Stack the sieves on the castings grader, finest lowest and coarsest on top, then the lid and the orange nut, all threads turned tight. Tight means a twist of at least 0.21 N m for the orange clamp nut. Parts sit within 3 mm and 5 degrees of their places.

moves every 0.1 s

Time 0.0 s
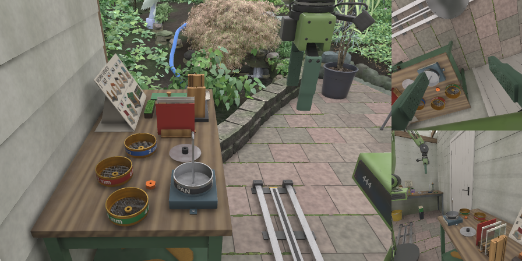C529 R544553381501600500488500401104e616400371

hold
B500499501
B500495502
B500490505
B500484508
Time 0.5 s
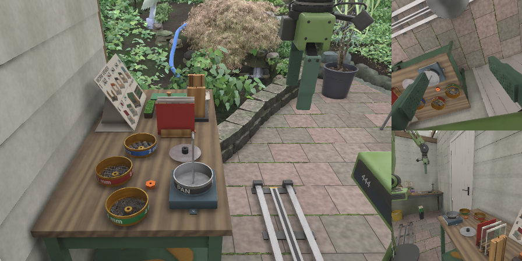C529 R543553382501600500489500401104e616400373

B500479510
B499474512
B499469515
B499465518
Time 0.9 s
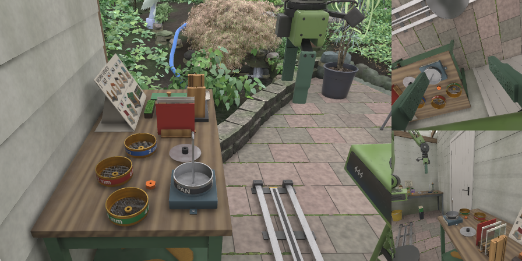C529 R543553390500600500492500400104e616400383

B498460520
B498456521
B497452523
B495448525
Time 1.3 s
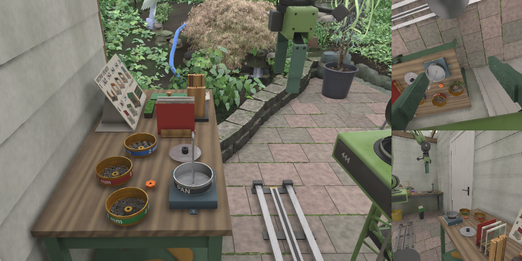C529 R543553402501600500499500400104e616400400

B493444527
B492440528
B491437530
B489435531
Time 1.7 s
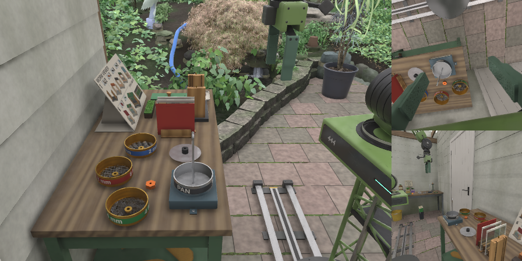C529 R543553420501600500507500400104e616400424

B487433532
B485431533
B482430534
B480430534
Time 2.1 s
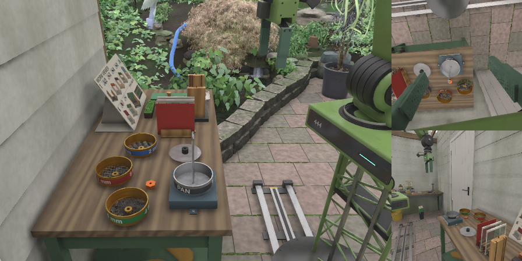C529 R544553438501600500516500401104e617400452

B479429535
B477429535
B474430535
B473432534
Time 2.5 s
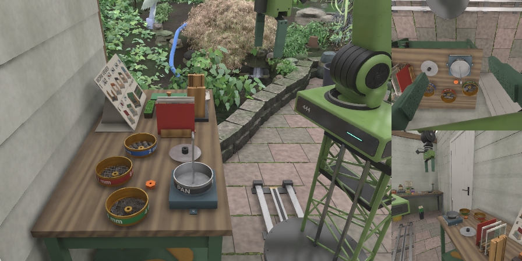C529 R547553463500600500527500404104e618400482

B472433534
B470435533
B469437532
B470440532
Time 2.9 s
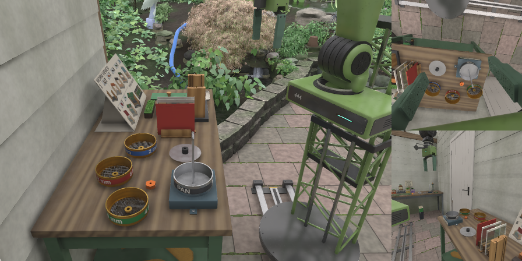C529 R551553485500600500537500407104e619400511

B470444531
B469448529
B469451527
B471454526
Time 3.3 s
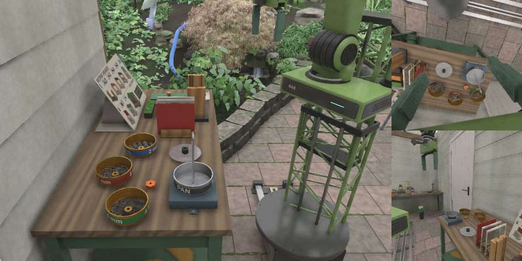C529 R554553503500600500545500411104e620400536

B472458524
B473462523
B476466521
B478470518
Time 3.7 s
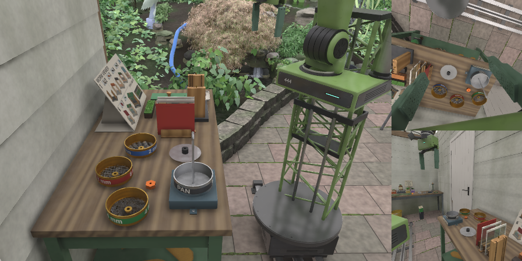C529 R557553518500600500551500414104e620400555

B480474516
B482478514
B485483511
B489486508
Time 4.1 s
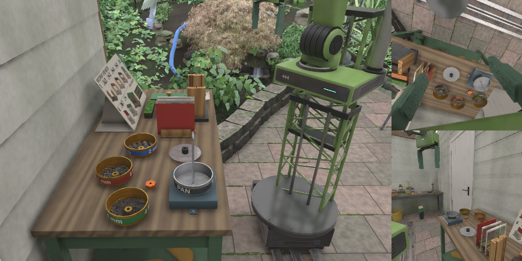C529 R560553527500600500555500416104e621400566

B492490506
B495494504
hold
hold
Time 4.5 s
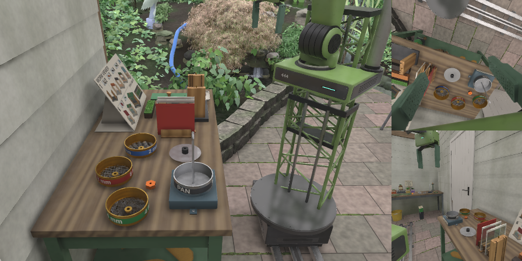C529 R560553530500600500556500417104e621400570

hold
hold
hold
hold
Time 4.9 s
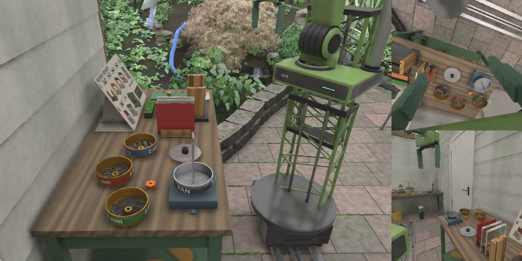C529 R560553530500600500556500417104e621400570

R499501500
R494506500502498499500
R487513499505495498493
R477521497509491496500
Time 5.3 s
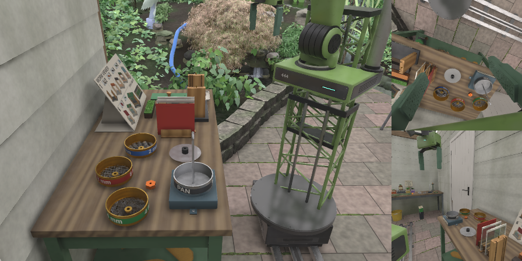C529 R557556530502600504559502419103e615401566

R471527497511488496489
R467530497512486496500
R467530498512484497500
R465530497512482497495
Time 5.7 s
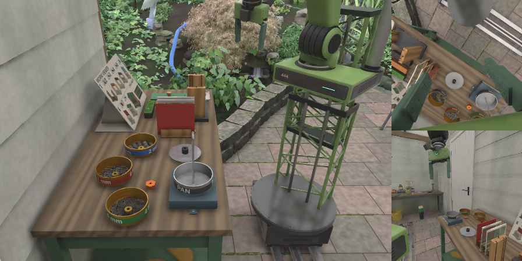C529 R544568529505597522575511434092e590407548

R463532497513480497500
R460533496514478498495
R459534496514475498500
R457534496514473498494
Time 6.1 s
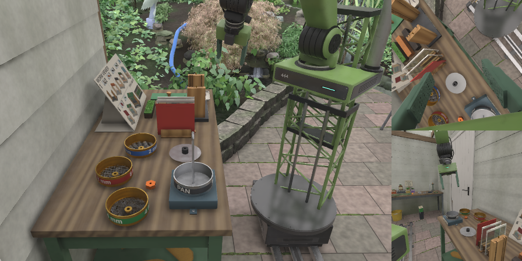C529 R527582527499591542592517465082e566419529

R455535495514473499500
R455535494513472499495
R455535494513471499500
R455535493513471499495
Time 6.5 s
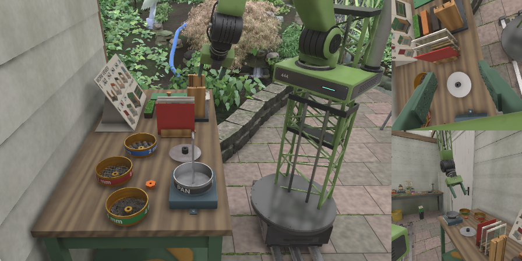C529 R508598525481581555598516509070e547436511

R454535492512471499500
R454535491511472499495
R454535491509473499500
R454535490508473499495
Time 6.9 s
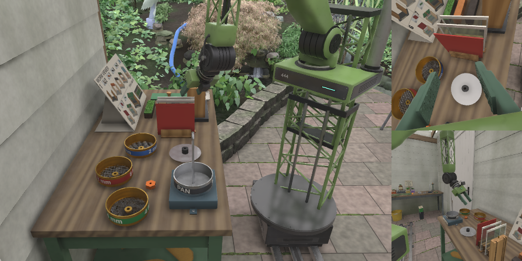C529 R490611522463573557588510546060e530454499

R455535490507473499500
R456536489506475499494
R455536488505476500500
R455536488504477501495
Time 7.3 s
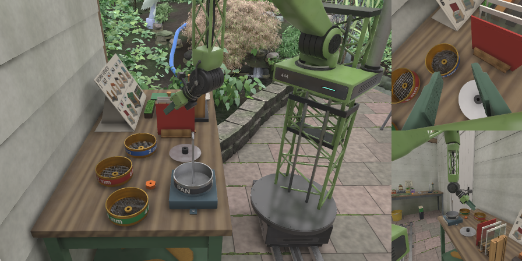C529 R468629517443569545562501579049e515471496

R457536488502479501500
R457537488501480501495
R457536488501481502500
R457535489500483502495
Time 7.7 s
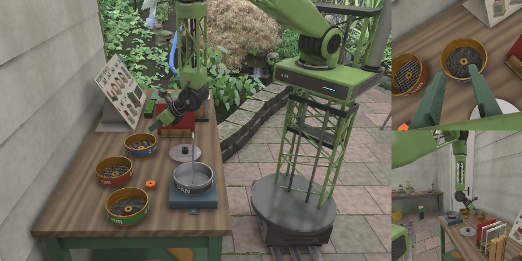C529 R452643512432567530539498592039e501488498

R459534489499485502500
R463530491499488503500
R472522493499491502500
R482513495499494502500
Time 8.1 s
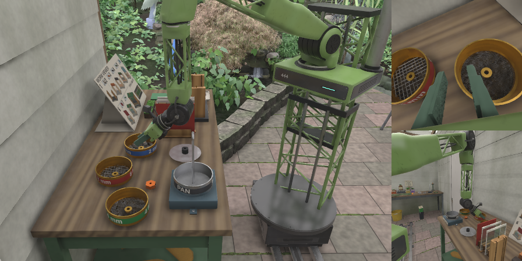C529 R434659507426565515519499598033e490502502

R492505498
R498501500500499500497
R500499501500500500500
hold
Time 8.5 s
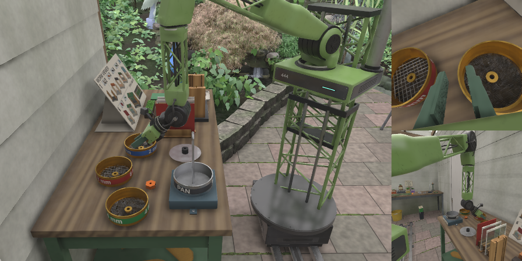C529 R432660507425564513516500599030e489504503

hold
R500499500
hold
hold
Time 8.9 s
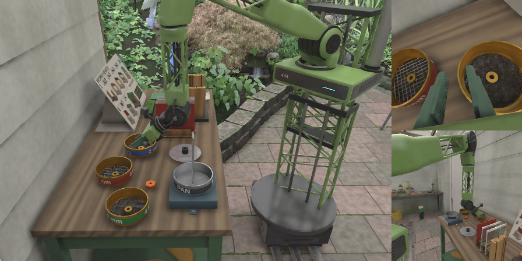C529 R432660507424564513517500599030e489504503

R497507500
R494515500
R493520501
R494520501500500500496
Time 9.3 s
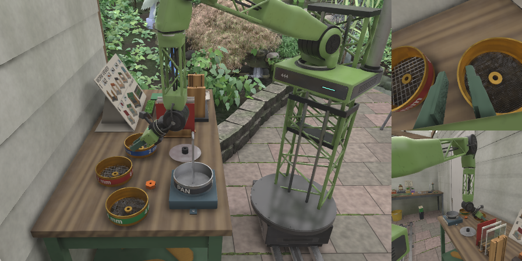C529 R430665507424564513517500599030e486509503

R494516500
R495512500
R498507501
hold
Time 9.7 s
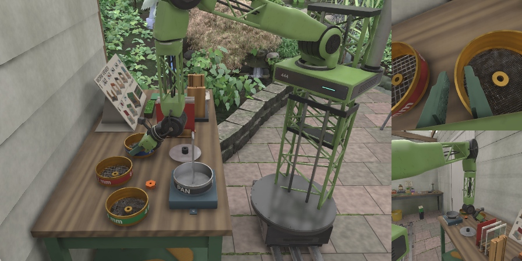C529 R428671507424564513517500599026e484515503

hold
hold
hold
R500500499500500500474
hold
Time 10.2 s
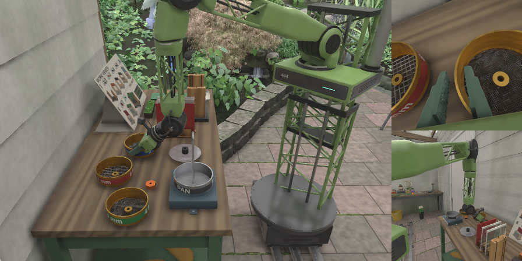C529 R428671507424564513517500599022e484515503

R500500500
hold
hold
hold
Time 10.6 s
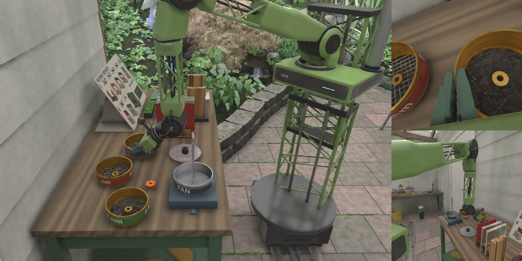C529 R428671507424564513517500599005e484515503

hold
R500500500500500500500
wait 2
R500489500
R501477499
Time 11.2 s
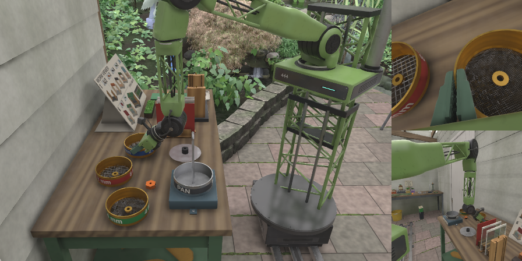C529 R428671507424564512517500599004e484514503

R506464494
R512458488501498500500
R518456481501497500500
R523459476500496500500
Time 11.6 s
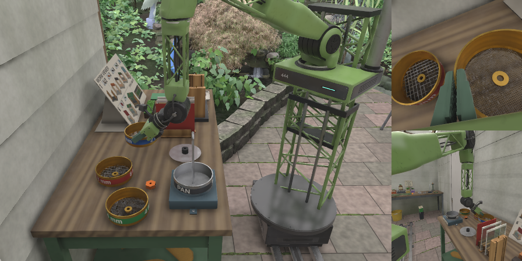C529 R433653502424564511514500599004e493497502

R526462471500495500500
R527463471500495500500
R527463471501494500500
R526464471501494500500
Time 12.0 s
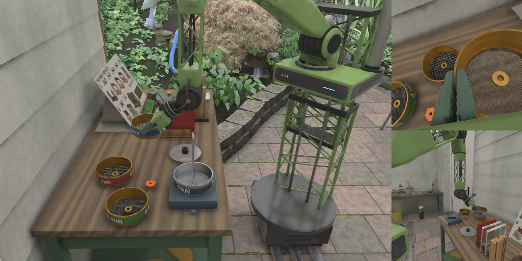C529 R444636490423564505506500600004e507481496

R527465471500494500500
R527465470500494500500
R528466469500494500500
R529467468500494500500
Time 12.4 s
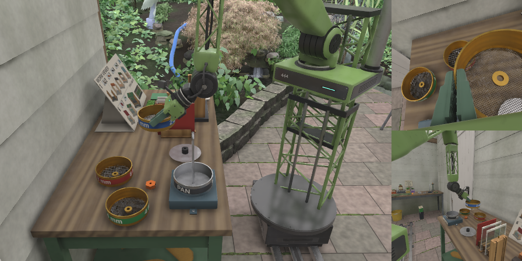C529 R456621477423564498497501600004e522467491

R530469468501494500500
R530471467501493500500
R531473465500493500500
R533476464500493500500
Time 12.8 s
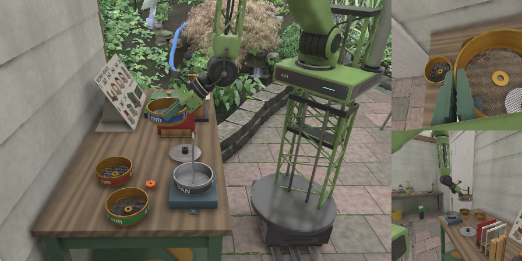C529 R469609462424564490488501599004e538456488

R535481463500492500500
R535485462500492500500
R534492462500492500500
R532498464501493500500
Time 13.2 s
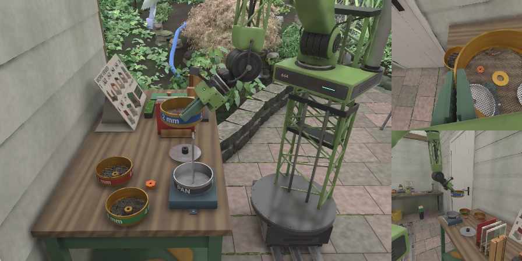C529 R485602446426564481476501597004e552450482

R525503473501495500500
R517504482500497500500
R508502492
hold
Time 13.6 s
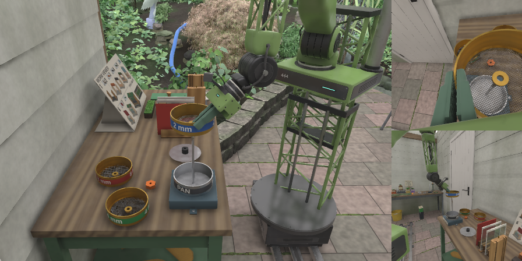C529 R492603437427564478472501596004e557451476

hold
hold
R500506500501500500500
R500513500
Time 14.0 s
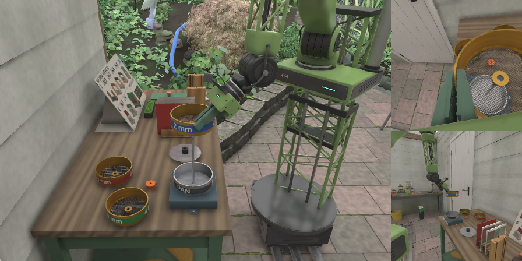C529 R492604437427564478472501596004e557452476

R499515500
R500514500
R501515500
R500520500
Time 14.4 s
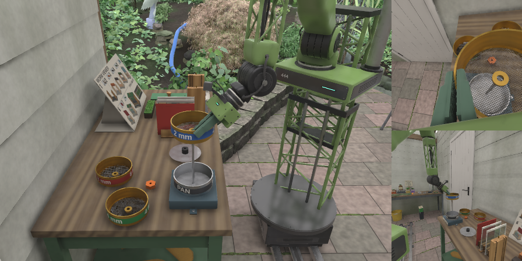C529 R492610437427564478471500596004e554458472

R500529501
R500537501
R500543500
R500544500
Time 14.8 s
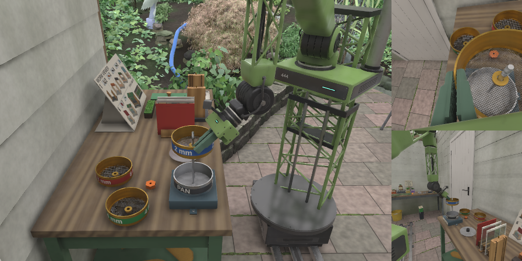C529 R492624437427564478472500596004e547471463

R500544501
R501544500
R501539500
R501531500
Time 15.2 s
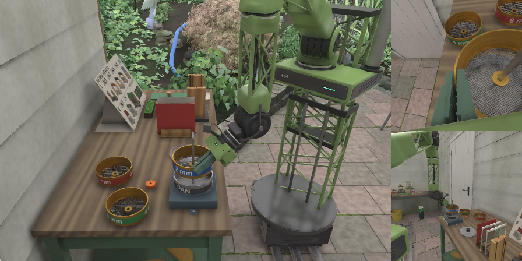C529 R492643437427564478472500596004e541489454

R500521501
R500513501
R500506501
hold
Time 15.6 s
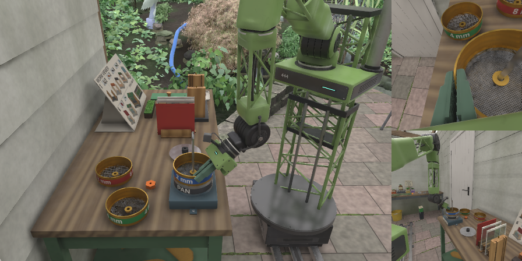C529 R493651437427564478472500596004e539495451

hold
hold
R500501500500500500520
hold
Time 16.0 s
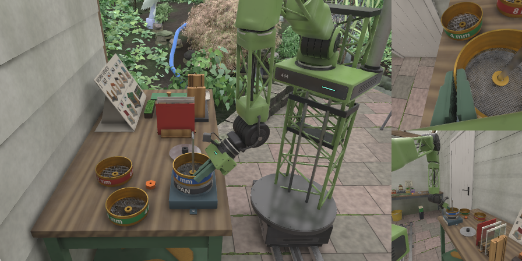C529 R492652437427564478472501596009e539495451

hold
hold
hold
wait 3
R500489500
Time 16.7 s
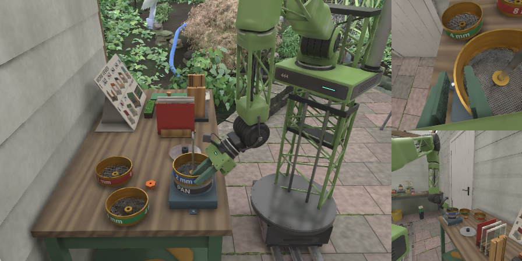C529 R492652437427564478472501596026e539495451

R498478498
R488474488
R475481476500502501503
R465495470500504501503
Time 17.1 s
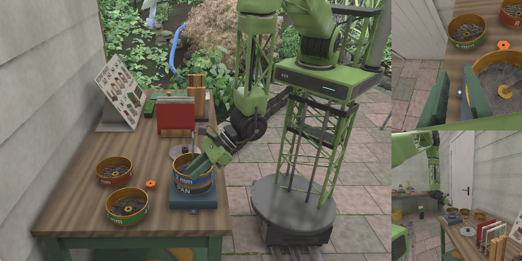C529 R489643433426564478472501596026e541487455

R460508469500504502500
R455516474500504502500
R453519480500504502500
R451520485499504502500
